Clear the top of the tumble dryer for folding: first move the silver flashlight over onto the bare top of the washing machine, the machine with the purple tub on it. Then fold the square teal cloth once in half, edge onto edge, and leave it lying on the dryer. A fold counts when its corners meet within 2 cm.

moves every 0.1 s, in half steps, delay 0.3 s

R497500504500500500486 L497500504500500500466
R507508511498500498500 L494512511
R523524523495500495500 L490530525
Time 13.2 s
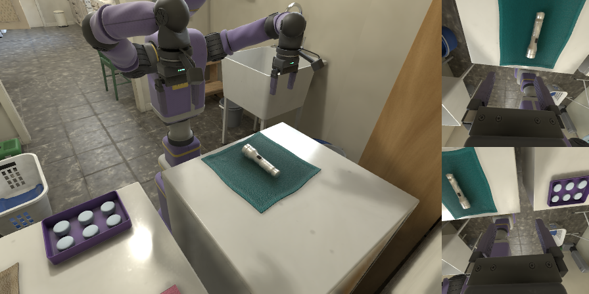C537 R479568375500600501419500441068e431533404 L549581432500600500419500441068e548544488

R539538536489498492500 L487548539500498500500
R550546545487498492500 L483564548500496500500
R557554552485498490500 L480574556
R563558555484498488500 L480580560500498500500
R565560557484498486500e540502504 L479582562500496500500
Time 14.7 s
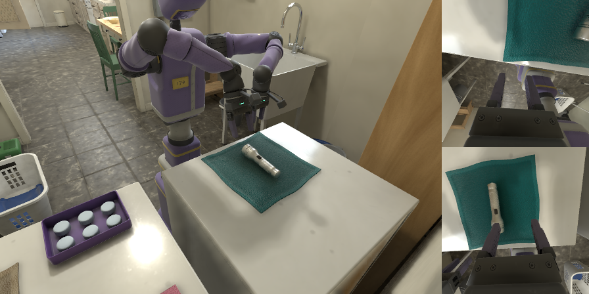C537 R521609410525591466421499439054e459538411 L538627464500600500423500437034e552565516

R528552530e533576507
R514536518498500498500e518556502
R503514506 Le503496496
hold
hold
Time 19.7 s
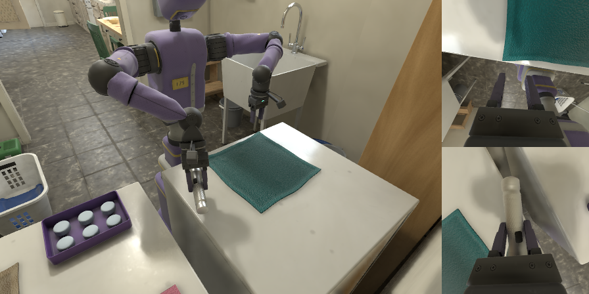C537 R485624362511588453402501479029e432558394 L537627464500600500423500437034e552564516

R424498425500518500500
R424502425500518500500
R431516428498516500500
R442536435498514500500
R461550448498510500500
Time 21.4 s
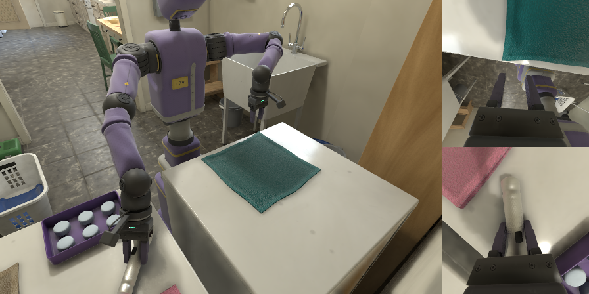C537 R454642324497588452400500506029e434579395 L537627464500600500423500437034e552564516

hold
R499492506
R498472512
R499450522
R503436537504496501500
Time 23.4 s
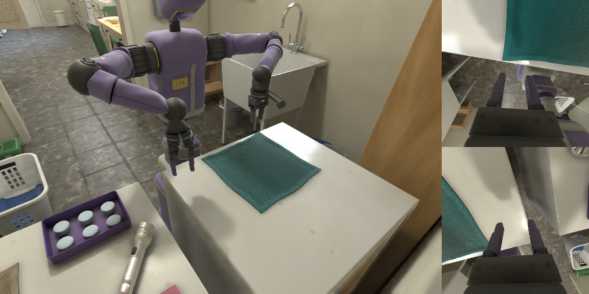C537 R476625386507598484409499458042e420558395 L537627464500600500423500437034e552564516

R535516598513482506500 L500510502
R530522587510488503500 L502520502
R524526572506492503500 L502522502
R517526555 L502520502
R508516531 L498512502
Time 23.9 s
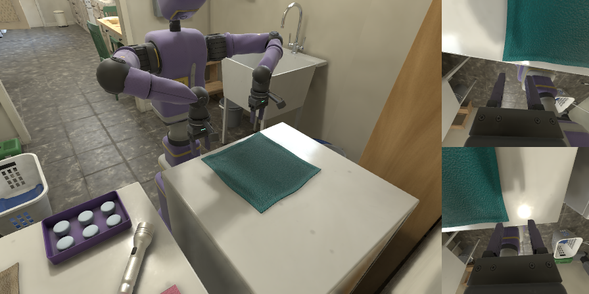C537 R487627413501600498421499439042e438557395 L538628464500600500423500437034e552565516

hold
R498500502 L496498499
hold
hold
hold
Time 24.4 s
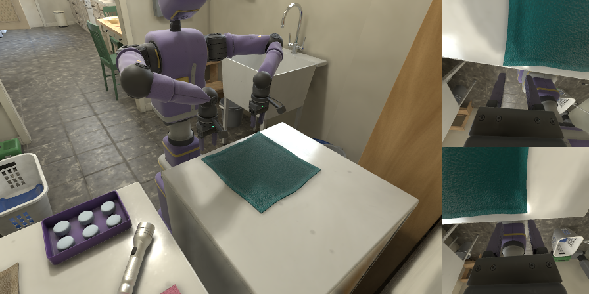C537 R491632425500600500423499437042e448561397 L538632464500600500423500437034e552566515

R500520502 L498518502
R500540502 L498538502
R500542502 L498542502
R500536502 L498536502
R497530504 L495528503
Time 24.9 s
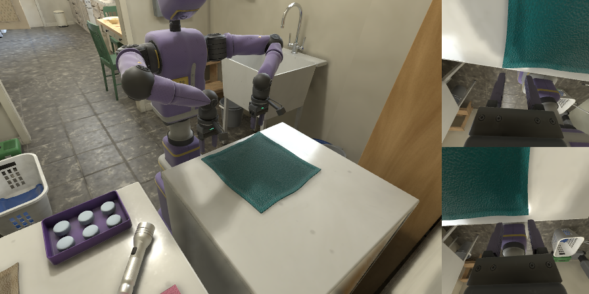C537 R491635425500600500423500437042e449562397 L539635464500600500423500437034e552566515

R497522504 L495522503
R498510502
hold
hold
R498502502500500500494 L496500499500500500494
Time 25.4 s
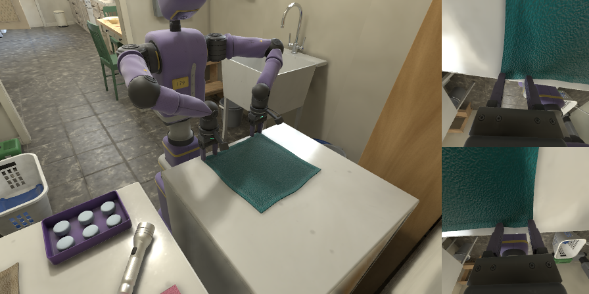C537 R492644425500600500423500437042e451569398 L538644464500600500423500437034e553570512

R500502502
R500502502500500500494 L496500499500500500494
R500502502500500500494 L494500497500500500494
R500502502500500500494
R498502502500500498494 L496500499500500500494
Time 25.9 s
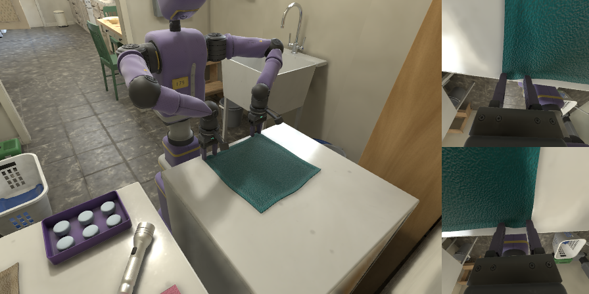C537 R492644426500600500423500436032e452569398 L538644464500600500423500437028e553570512

R498502502500500500494
R496502501500500500494 L498500502500500500494
R496502501500500500494
R496500499500500500494 L498498502500500498495
R498486498500500500494 L500486498
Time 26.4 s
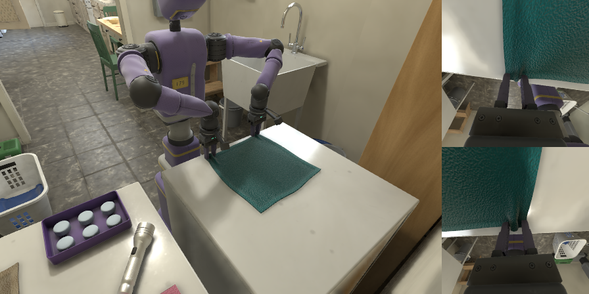C537 R492644426500600500423500436019e452569399 L538644464500600500423499437014e553570511

R501472494 L503470496500500500497
R503460492500500500497e498472500 L503458494
R501456492e496470499 L505456495
R499470494500500502497e498482500 L502470498
Re500494500 L500488500502498498497
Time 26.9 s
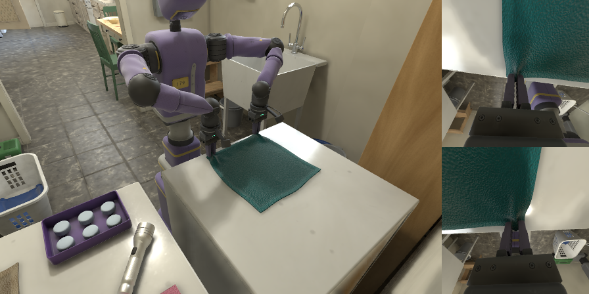C537 R494640425501600500423501436008e452567398 L538640463499600499422499437004e553569512

hold
R494498499
R494498499498500500497 L499498504500500498504
R494498499498500500504
R494498499500500502504
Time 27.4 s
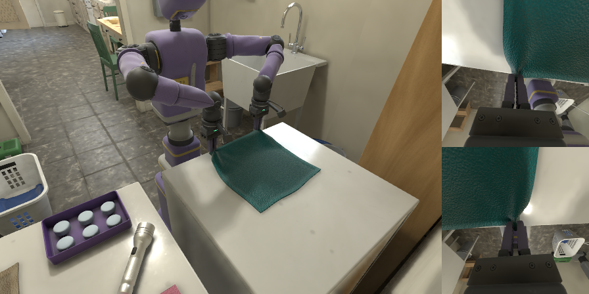C537 R494635424500600501423501436006e451563398 L539635462499600500423499436003e553567512

hold
R494500499500500502504
hold
hold
hold
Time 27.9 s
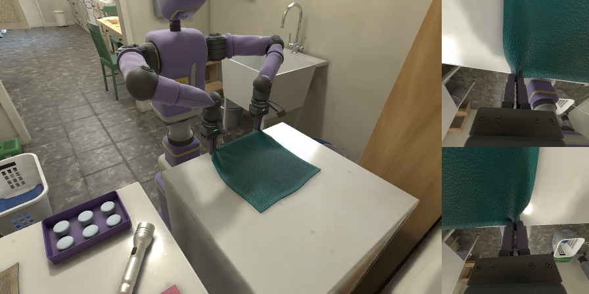C537 R494635425500600501423501436005e451563398 L539635462500600499423499436004e553567512

hold
R504486486498502500500 L510484489
R514472472 L521472477
R522464459 L529466466
R529462452498500500500 L536462459
R536464442496500499500 L543464450
R541468435494500497500 L548470442
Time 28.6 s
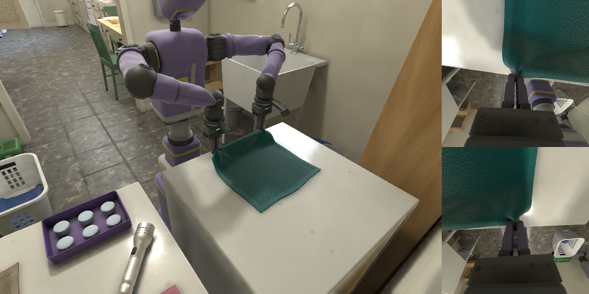C537 R497631421501600500423501437006e451561398 L542631458499600499423499436004e553566511

R544482429491500495500 L551482436e499488435
R546496428489500494500 L551494436
R546510430487500492500 L553508437
R544520431487500492500 L551520440
R539528435487502492500 L546528444
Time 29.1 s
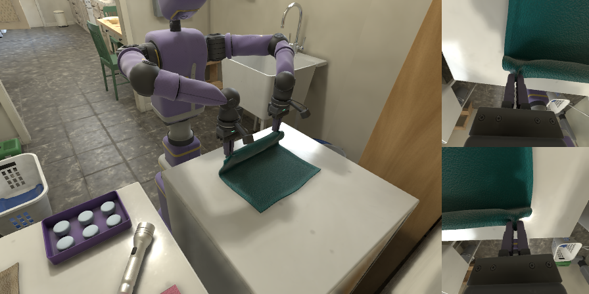C537 R510625404504600497423501436006e454560400 L554625442499600500423499436004e554563499

R534532442489502492500 L543530450
R529532452491500495500 L536530459
R522530459490500497500 L529528468
R515524468492500497500 L523522477
R507516477494500497500 L514516484
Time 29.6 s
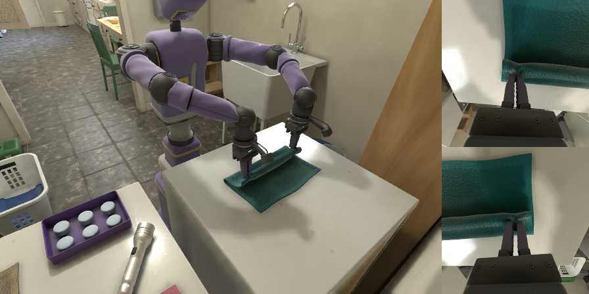C537 R523632388511599489423501436006e463568405 L568632426499600500423499436004e550568479

R498506488 L505508497
R488500496496502499500 L499500506
R486496502
hold
hold
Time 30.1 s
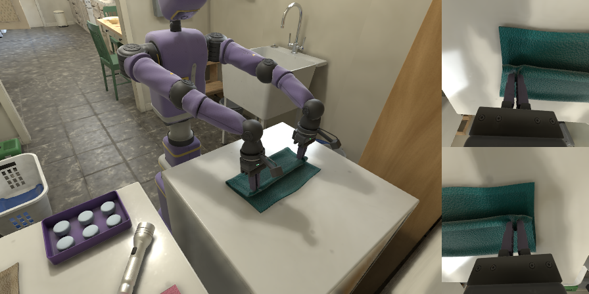C537 R529638381514598485423501436006e474577416 L573638420499600500423499436004e541576465

R488496502500502502540 L495496509500500498540
R488498502498502502540 L495498509500500498540
R488498502498500500540 L497496510500500498539
R490494501498500498537 L494492503
R501482490489500490500 L503480490491500493500
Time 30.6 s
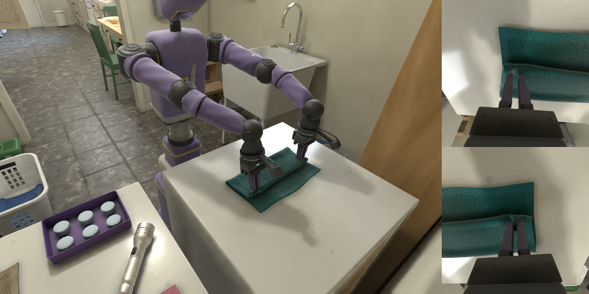C537 R528638381513598484423500436006e474578416 L573638420500600500423500437016e540576465

R511464481482500485500 L511466481482500485500
R501442494484500488500 L503444496482500485500
R484426516491500493500 L486426516488500488500e542442562
R466424538498500498500 L469422536491500493500e535436567
R455430550506500503500 L456430552493500495500
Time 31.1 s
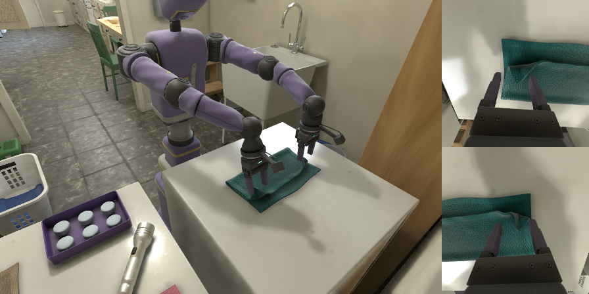C537 R531633377520595475423500437047e471575413 L576633416507599491423500437048e542574467

R457444550509500505500 L456444552
R463458545509500507500e480464495 L463458545498500500500
R476476527 L478476529
R488490511504500503500 L490490513
hold
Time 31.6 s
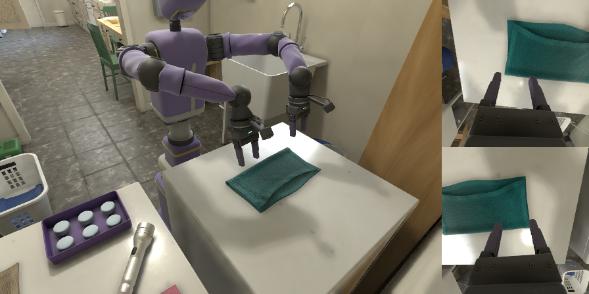C537 R522615388520595477423500436047e458558402 L567615427513598484423500437048e552559488

R496500501
L496498501
hold
hold
R495498503 L495496503
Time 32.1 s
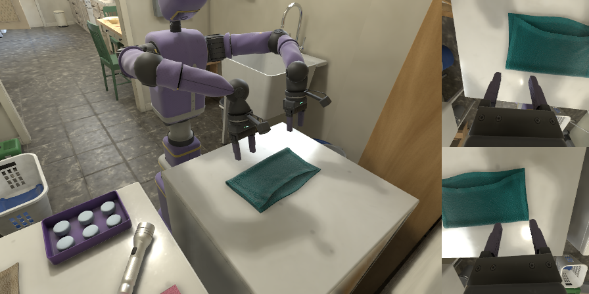C537 R520614390518596479423500436047e457555402 L566613429513598484423500437048e552558493

hold
L496498501
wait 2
L502512486497496495492
L510526469495492491500
L518536458494490487500
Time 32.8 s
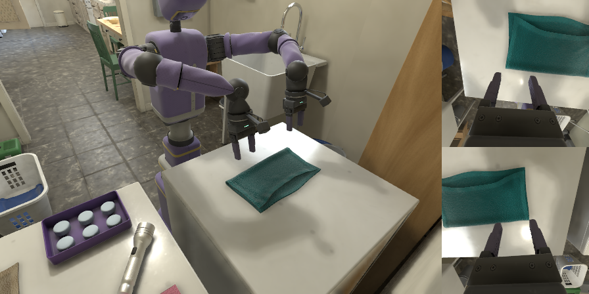C537 R520613390518596479423500436047e457554402 L565613429513598484423499437048e552558493

L521542450492490485500
L524548443490488484500
L527552437490486482500
L527552439490486482500
L522552446492488483500
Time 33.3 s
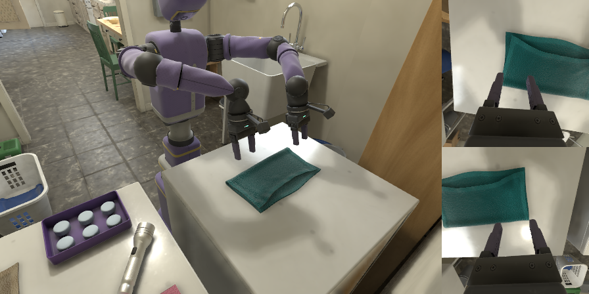C537 R520613390518596479423500436047e457554402 L571622419523595480428503431040e551562484

L515550464494492487500
L507544481
L501536492
L498526500498500498500
L497512504
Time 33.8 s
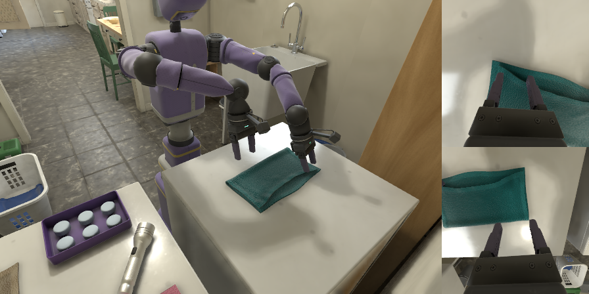C537 R520613390518596479423500436047e457554402 L578637405537590478436508424040e542574467

hold
hold
hold
L497498510500500500511
L498498512
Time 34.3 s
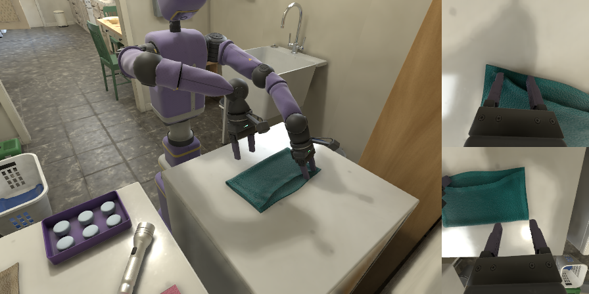C537 R520613390518596479423500436047e457554402 L578642403538590477436507423040e538580463

L498498512
L497498510
hold
hold
L497478510e500484498
L494456513
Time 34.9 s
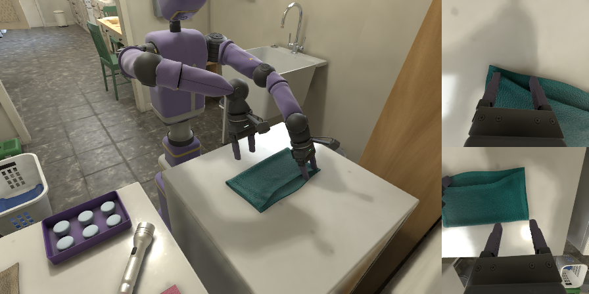C537 R520613390518596479423500436047e457554402 L579642404538590477436507423051e539579464

L485442522502502502500
L477434535505506507500
L468432556508510513500
L462436571509514519500
L459440575511516520500
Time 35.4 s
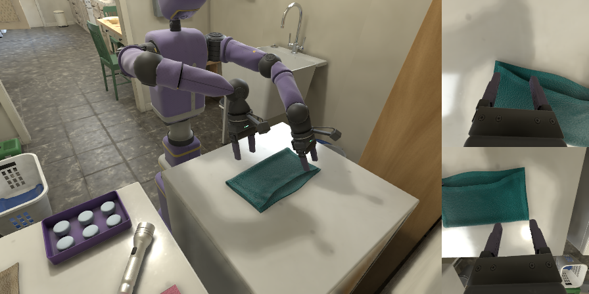C537 R520613390518596479423500436047e457554402 L577633407536590477435507424051e543572468

L460444569511516520500
Re506506503 L466452558510512518500e510474544
L473462547508510513500
L482478528
hold
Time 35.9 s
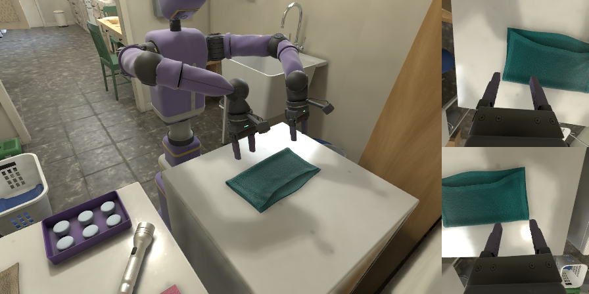C537 R520613391518596479423500436047e457554402 L568617425518597481425501434051e552560487

L495498503
hold
hold
hold
hold
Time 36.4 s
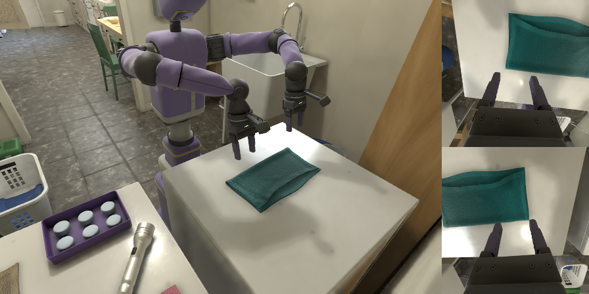C537 R520613390518596479423500436047e457554402 L565613429513598484423500436051e552557493

hold
hold
hold
hold
hold
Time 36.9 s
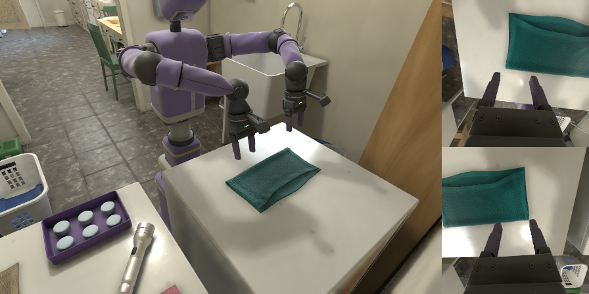C537 R520613390518596479423500436047e457554402 L565613429513598484423500436051e552557493

done
